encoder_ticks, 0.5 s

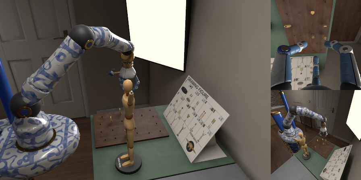R joints -7 42 36 85 -23 59 -13, 508 288 229, -1 7 -100, 49 87 6, 55, tips 0 -36 146, 31 18 147, -31 18 147. Torso joints 588. Base. Camera 334 -773 828, 18 85 -49, 98 -21 -2
1964,2529,2459,3019,1783,2714,1903,55,0,-36,146,31,18,147,-31,18,147,588,0,0,2048

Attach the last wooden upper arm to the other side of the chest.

1814,2710,2385,2843,1716,2718,1966,55,0,-36,146,31,18,147,-31,18,147,588,0,0,2048
